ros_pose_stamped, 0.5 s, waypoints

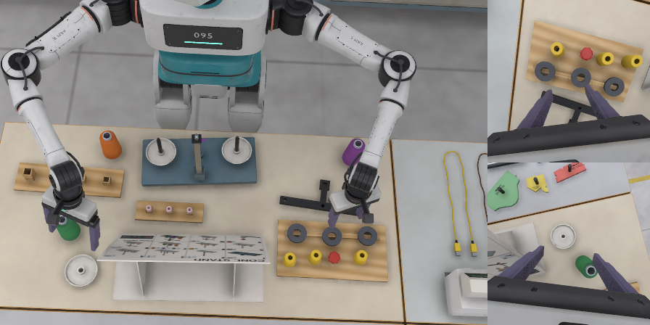R 618 -321 140, 26 -10 -96, -36 -93 0, 116. L 513 421 88, 6 2 -100, 37 -93 1, 76. Base. Camera 1084 93 1677, -42 2 -91, -4 100 4
right_pose: {position: {x: 0.6183, y: -0.3214, z: 0.1398}, orientation: {x: 0.973, y: -0.183, z: 0.141, w: 0.026}}
right_gripper: {position: 0.1158}
left_pose: {position: {x: 0.5130, y: 0.4213, z: 0.0877}, orientation: {x: -0.982, y: -0.188, z: -0.033, w: 0.004}}
left_gripper: {position: 0.0761}
base: {forward: 0.0000, left: 0.0000, turn_left: 0.000}

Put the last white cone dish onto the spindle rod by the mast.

right_pose: {position: {x: 0.6570, y: -0.3234, z: 0.0765}, orientation: {x: 0.985, y: -0.020, z: 0.172, w: 0.002}}
left_pose: {position: {x: 0.5374, y: 0.4970, z: 0.0749}, orientation: {x: -0.979, y: -0.199, z: -0.035, w: 0.006}}
base: {forward: -0.0001, left: 0.0000, turn_left: 0.000}
